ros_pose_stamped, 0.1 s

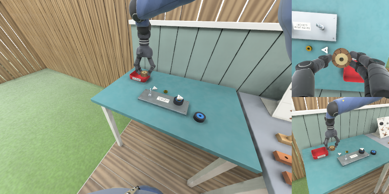R 773 156 132, -1 -1 -100, 25 97 -1, 49, tips 0 -35 178, 15 37 179, -15 37 179. Camera 139 16 454, 74 15 -65, 20 -98 0
pose: {position: {x: 0.7731, y: 0.1557, z: 0.1324}, orientation: {x: -0.126, y: -0.992, z: 0.005, w: 0.004}}
gripper: {position: 0.0489}
thumb: {thumb_x: 0.0000, thumb_y: -0.0347, thumb_z: 0.1777}
index: {index_x: 0.0152, index_y: 0.0366, index_z: 0.1794}
middle: {middle_x: -0.0152, middle_y: 0.0367, middle_z: 0.1793}

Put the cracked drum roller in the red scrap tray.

pose: {position: {x: 0.8202, y: 0.1822, z: 0.1318}, orientation: {x: -0.126, y: -0.992, z: 0.003, w: -0.002}}
gripper: {position: 0.0343}
thumb: {thumb_x: 0.0000, thumb_y: -0.0193, thumb_z: 0.1739}
index: {index_x: 0.0152, index_y: 0.0244, index_z: 0.1772}
middle: {middle_x: -0.0152, middle_y: 0.0252, middle_z: 0.1770}
